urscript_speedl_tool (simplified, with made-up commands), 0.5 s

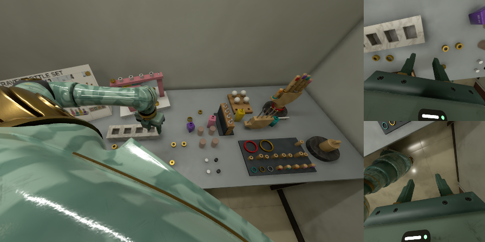R 479 391 -46, 0 100 0, 100 0 -7, 54. L -131 529 311, 0 100 -1, 94 0 -33, 44. Base. Head 35 56. Camera 664, 0 83 56, 100 0 0

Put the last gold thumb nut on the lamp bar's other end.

right: speedl(in_tool([0.000, 0.000, 0.000, 0.00, 0.00, 0.00]), a=5)
right: rq_move(129)
left: speedl(in_tool([-0.128, 0.161, 0.108, -0.01, 0.01, -0.98]), a=5)
left: rq_move(152)
set_base([0.000, 0.000, 0.000])
set_head([0.00, 0.00])
